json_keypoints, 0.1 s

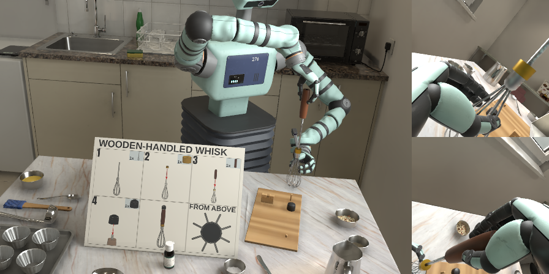R 455 14 1129, 0 0 -100, 94 34 0, 16, tips 12 23 104, 18 50 105, 3 53 105. L 461 14 882, 34 -94 -5, -94 -34 -5, 22, tips 13 -19 104, 17 -53 105, 3 -56 105. Base. Camera 1472 -874 1582, -81 42 -42, 44 90 5
{"right": {"points": [455.4, 14.5, 1249.3, 438.0, 8.1, 1129.3, 471.8, 20.5, 1129.2], "thumb": [12.2, 22.6, 104.0], "index": [17.6, 49.6, 105.4], "middle": [2.9, 52.8, 104.8]}, "left": {"points": [419.5, 126.1, 887.5, 440.8, 6.3, 880.7, 480.6, 20.8, 882.8], "thumb": [12.5, -19.2, 104.4], "index": [17.1, -52.7, 104.8], "middle": [2.7, -55.7, 104.8]}, "base": [0.0, 0.0, 0.000]}

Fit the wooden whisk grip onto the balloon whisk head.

{"right": {"points": [455.3, 14.6, 1244.8, 444.9, 10.8, 1124.9, 464.6, 18.0, 1124.8], "thumb": [13.2, 33.4, 101.1], "index": [17.0, 41.8, 102.6], "middle": [3.2, 50.2, 103.7]}, "left": {"points": [419.5, 126.0, 887.7, 447.9, 8.8, 881.2, 473.6, 18.2, 882.6], "thumb": [14.4, -33.7, 101.1], "index": [17.2, -44.6, 102.5], "middle": [3.0, -49.7, 102.4]}}
